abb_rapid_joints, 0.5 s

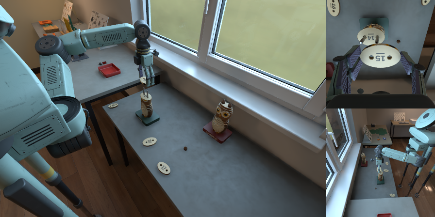R joints -73 113 78 103 66 96 -22, 673 139 247, 1 1 -100, 18 98 1, 79. Torso joints 607. Base. Camera 186 -438 697, 55 51 -66, 68 -73 1
MoveAbsJ [-73.1,112.7,78.0,102.5,65.8,95.8,-22.5], vmax, fine, tool0;
g_MoveTo 79.2;
Set_torso [607.1];
Set_base [0.0,0.0,0.0];

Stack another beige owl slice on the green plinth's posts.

MoveAbsJ [-74.7,112.4,76.6,108.5,64.5,94.8,-28.0], vmax, fine, tool0;
g_MoveTo 71.6;
Set_base [0.0,0.3,0.0];
